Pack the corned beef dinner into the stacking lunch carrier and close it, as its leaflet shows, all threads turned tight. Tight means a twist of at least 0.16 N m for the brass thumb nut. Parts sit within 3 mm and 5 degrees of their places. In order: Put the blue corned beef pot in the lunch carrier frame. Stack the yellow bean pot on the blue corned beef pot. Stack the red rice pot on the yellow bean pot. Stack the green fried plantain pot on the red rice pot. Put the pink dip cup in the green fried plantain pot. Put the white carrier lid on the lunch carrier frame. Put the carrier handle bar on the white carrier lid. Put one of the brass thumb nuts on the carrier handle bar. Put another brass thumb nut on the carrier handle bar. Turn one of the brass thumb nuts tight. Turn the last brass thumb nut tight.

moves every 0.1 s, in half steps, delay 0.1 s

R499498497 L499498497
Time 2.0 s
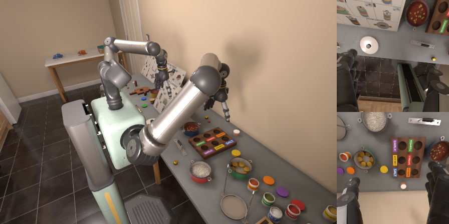C533 R561641452500600500451500587126t500425645i523574647m500574647r477574647e528563383 L487638521499600499550500413126t500576645i523426647m500426647r477426647e413562535

E510499
E531496
E554493
E564491
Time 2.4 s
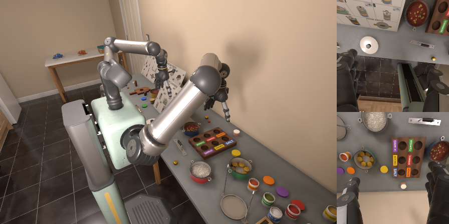C533 R561641452500600500451500587126t500425645i523574647m500574647r477574647e528563383 L487638521499600499550500413126t500576645i523426647m500426647r477426647e413562535

E551493
hold
hold
hold
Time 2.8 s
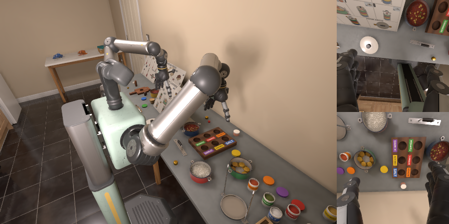C533 R561641452500600500451500587126t500425645i523574647m500574647r477574647e528563383 L487638521499600499550500413126t500576645i523426647m500426647r477426647e413562535

hold
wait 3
R497494497 L499494499
R497484497e502488504 L499484499e503486500
R499472499e503472503 L497472497e504470501
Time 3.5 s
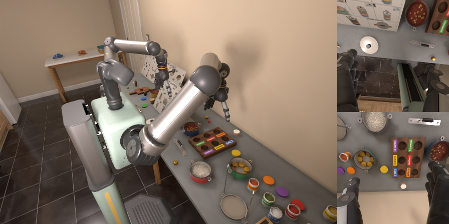C533 R560640452500600500451500587126t500425645i523574647m500574647r477574647e527562383 L487637521499600499550500413126t500576645i523426647m500426647r477426647e413561534

R499460499e502460504 L497460497e504460501
R497452497e499458504 L497450497e504458498
R499446499e497456506 L500446497e504454496
R500452497e497458506 L500452497e506456497
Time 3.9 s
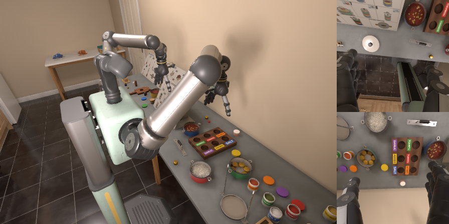C533 R560631452500600500451500587126t500425645i523574647m500574647r477574647e527555383 L487628521499600499550500413126t500576645i523426647m500426647r477426647e413554534

R500456497e500460506 L499456499e504458498
R499458499e502462504 L499458499e504458498
R499460499e502462504 L499458499e506460500
R497458497e502460504 L497458497e504460501
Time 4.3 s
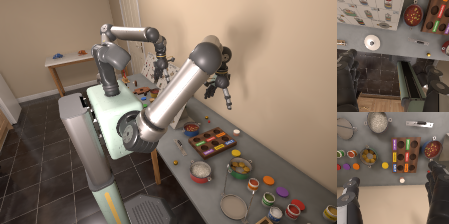C533 R561620452500600500451500587126t500425645i523574647m500574647r477574647e527543384 L487617521499600499550500413126t500576645i523426647m500426647r477426647e413542534

R497458497e503460503 L498460496e504460501
R498458496e502462504 L498460496e506460500
R500458497e502462504 L499458499e506460500
R499460499e502462504 L499458499e506460500
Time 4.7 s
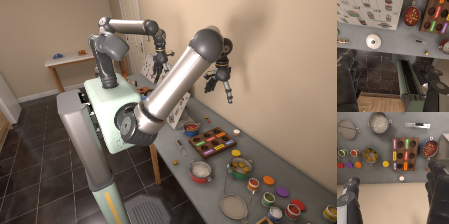C533 R561612452500600500451500587126t500425645i523574647m500574647r477574647e527537383 L487610521499600499550500413126t500576645i523426647m500426647r477426647e413535534

R499460499e502460504 L499458499e506458500
R497466497e503462503 L498464496e506460503
R497474497e506470503 L498474496e506468505
L499488499
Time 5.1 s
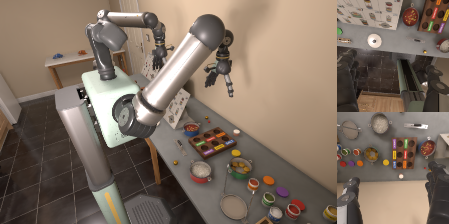C533 R560604452500600500451500587126t500425645i523574647m500574647r477574647e527528383 L487601521499600499550500413126t500576645i523426647m500426647r477426647e413526534

hold
R500498497
hold
hold
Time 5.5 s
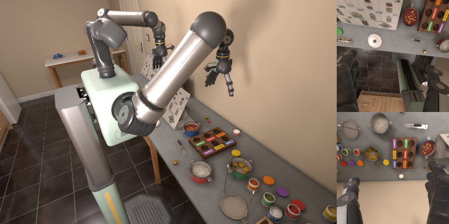C533 R561604452500600500451500587126t500425645i523574647m500574647r477574647e528526383 L487601521499600499550500413126t500576645i523426647m500426647r477426647e413525535

R497520500500498500500 L503520500500498500500
R500546503500494500500 L510544504500496500500
R506574508500490500500 L520572510500492500500
R508594512500486500500 L526592516500490500500
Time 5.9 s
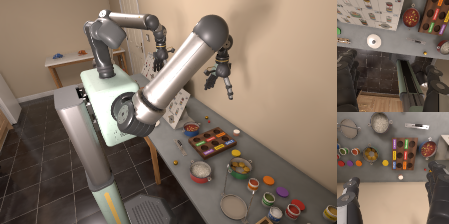C533 R561611453500600500448500585126t500425645i523574647m500574647r477574647e530528384 L488607522499600499552500414126t500576645i523426647m500426647r477426647e415527537

R506604514500480500500e535544518 L526602519501488499500e543536531
R505602515503476500500e531542523 L524600519501486499500e541536526
R505602518503472500500e537556528 L518600519501484499500e543554536
R505600521501466499500e538568535 L514600521500482497500e540568542
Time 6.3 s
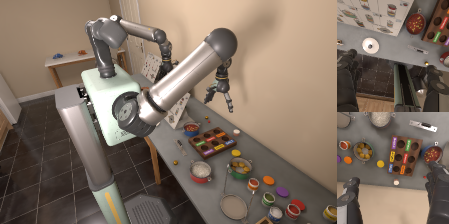C533 R563637457500600500433500574126t500425645i523574647m500574647r477574647e540541389 L495633527499600500561501421126t500576645i523426647m500426647r477426647e426538545

R510602528501458499500e535574542 L511602526500476497500e535578542
R513600533501452501500e526572548 L507600534501472499500e527578538
R513598536501444501500e521574551 L495598541501466499500e512574535
R510592536501442499500e514572553 L483590549501458499500e493578537
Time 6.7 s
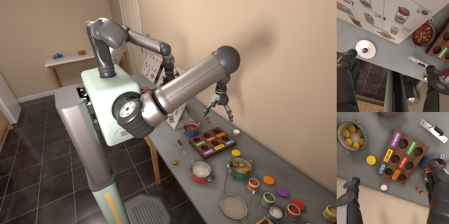C533 R566660464499600499411499545126t500425645i523574647m500574647r477574647e546557399 L496656535499600499577500436126t500576645i523426647m500426647r477426647e431554554

R506570529501454499500e505554545 L463574556501448499500
R504548520501466499500e502542534 L446560565501440499500
R502524507501482499500 L435544568501436499500
L431532570501434499500
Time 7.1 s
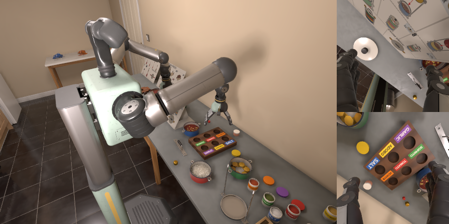C533 R568671470500600499402500520126t500425645i523574647m500574647r477574647e547565405 L486670549500600499597500475126t500576645i523426647m500426647r477426647e420567561

L430524571500432500500e427550515
R500498497 L433520571500432500500
L434522573500432500500
L437522575501432501500
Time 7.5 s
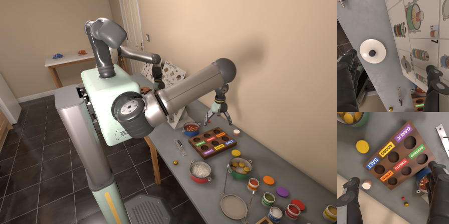C533 R568671470500600500402500520126t500425645i523574647m500574647r477574647e547565405 L471676565500600499596500527126t500576645i523426647m500426647r477426647e403577563

L440522575501432501500
L444522576503432500500
L450524579501432499500
L451528580500432500500
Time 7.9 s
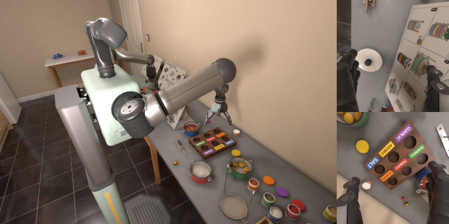C533 R568671470500600500402500520126t500425645i523574647m500574647r477574647e547565405 L460681583500600499570500571126t500576645i523426647m500426647r477426647e394583562

L453530582501432501500
L457528580503434500500
L466522564501448499500
L475514542501464499500
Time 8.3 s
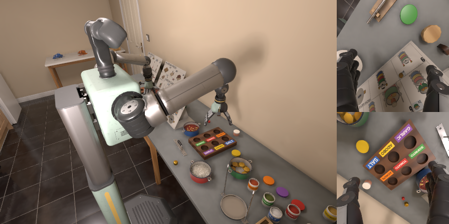C533 R568671470500600500402500520126t500425645i523574647m500574647r477574647e547565405 L450688600500600499530501595126t500576645i523426647m500426647r477426647e395586562

L487506520501480501500
L496498504501494501500
hold
hold
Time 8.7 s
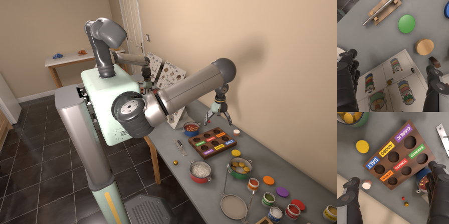C533 R568671470500600500402500520126t500425645i523574647m500574647r477574647e547565405 L449689603500600500522500598126t500576645i523426647m500426647r477426647e395586563

hold
hold
R498498496 L498496496
R497496494 L498496493
hold
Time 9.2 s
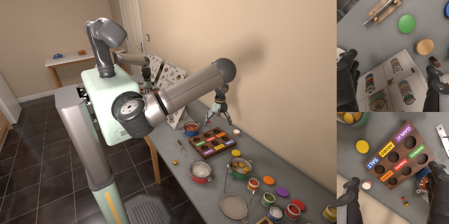C533 R568671470500600500402500520126t500425645i523574647m500574647r477574647e547565405 L449689603500600500522500598126t500576645i523426647m500426647r477426647e395586563

R498498496
hold
hold
B500502499
B498509496
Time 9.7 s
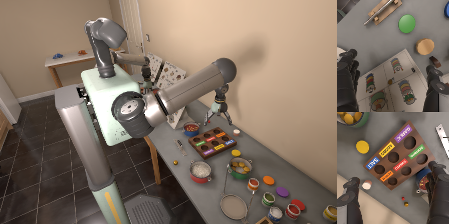C533 R568671469500600500402500520126t500425645i523574647m500574647r477574647e547565405 L449689603500600500522500598126t500576645i523426647m500426647r477426647e395586563

B496519491
B494528487
B492536484
B490545480
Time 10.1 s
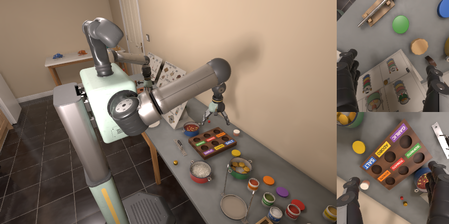C533 R563671472500600500403500523126t500425645i523574647m500574647r477574647e542565408 L448689609500600500525500597126t500576645i523426647m500426647r477426647e394586569

B489551477
B489555475
B489557474
B488560472
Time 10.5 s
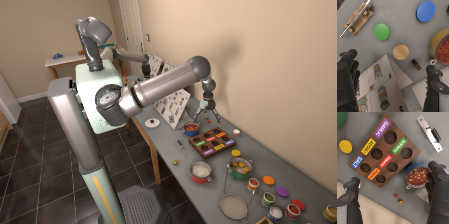C533 R551671480500600500405500530126t500425645i523574647m500574647r477574647e526565416 L446689625500600500532500595126t500576645i523426647m500426647r477426647e390586587

B488560472
B489557474
B490553476
B490548478
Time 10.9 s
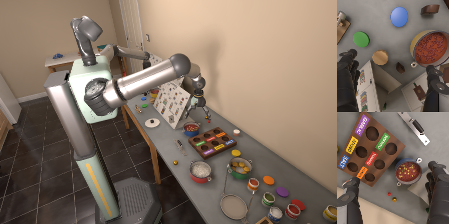C533 R538671491500600500408500538126t500425645i523574647m500574647r477574647e505565431 L447689645500600500540500592126t500576645i523426647m500426647r477426647e387586615

B491541481
B493534484
B495525488
B496515493
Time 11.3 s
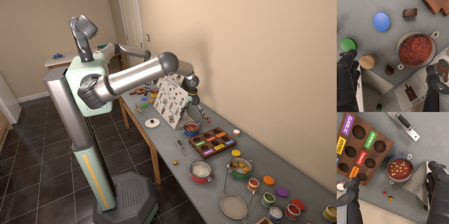C533 R532671496500600500410500543126t500425645i523574647m500574647r477574647e497565437 L448689654500600500545500590126t500576645i523426647m500426647r477426647e386586626

B498506497
hold
hold
hold
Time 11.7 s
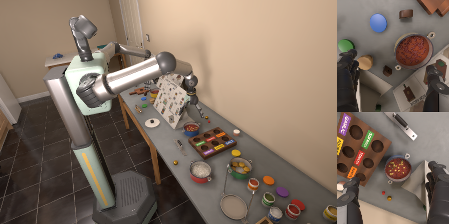C533 R531671496500600500410500544126t500425645i523574647m500574647r477574647e495565439 L448689655500600500545500589126t500576645i523426647m500426647r477426647e386586630

hold
hold
hold
hold
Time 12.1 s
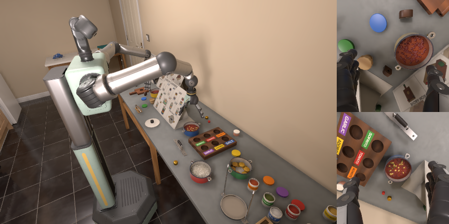C533 R530671497500600500410500543126t500425645i523574647m500574647r477574647e494565440 L448689656500600500545500589126t500576645i523426647m500426647r477426647e386586630

hold
hold
R500514500500498500500 L508512511
R502532505500496500500e508534515 L520528526e546516495
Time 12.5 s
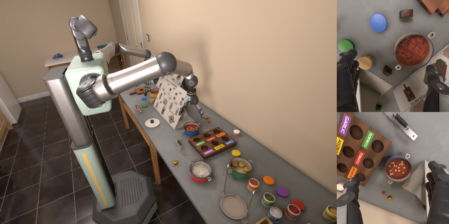C533 R531672497500600500410500543126t500425645i523574647m500574647r477574647e495566440 L449690657500600500545500589126t500576645i523426647m500426647r477426647e388586630

R503556511500494500500e510556519 L532546542e573530491
R503574515500492500500 L539558550e592542485
R502580522500494500500 L534550543
R500578530e501568541 L523534528
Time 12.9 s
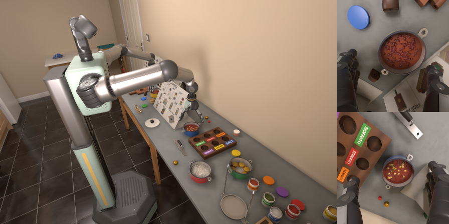C533 R532685500500600499408500539126t500425645i523574647m500574647r477574647e496575444 L456700666499600499545501589126t500576645i523426647m500426647r477426647e400592628

R493572535501502498500e496578546 L510514515
R488564539501506498500
R489546533501508498500
R491530525501506498500
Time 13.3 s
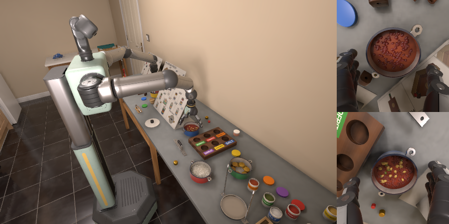C533 R531701509500600499409500541126t500425645i523574647m500574647r477574647e495590453 L458704669500600500545500589126t500576645i523426647m500426647r477426647e408596625

R495514513
R496504503500502500500
hold
hold
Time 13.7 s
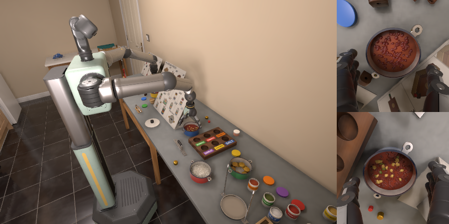C533 R530704511500600499410500543126t500425645i523574647m500574647r477574647e494594457 L458704669500600500545500589126t500576645i523426647m500426647r477426647e408596625

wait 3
L496498498
hold
hold
L497496496
